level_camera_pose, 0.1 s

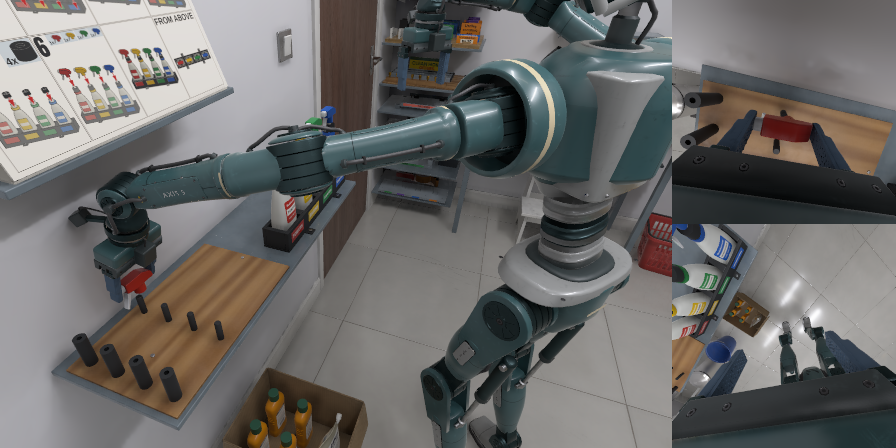R 212 256 996, 0 100 0, 87 0 49, 110. L -388 523 567, -24 97 8, 36 0 93, 73. Base. Camera 611, 0 56 83, 100 -1 0
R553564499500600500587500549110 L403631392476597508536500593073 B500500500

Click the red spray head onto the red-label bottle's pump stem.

L410629396476597509536500593062
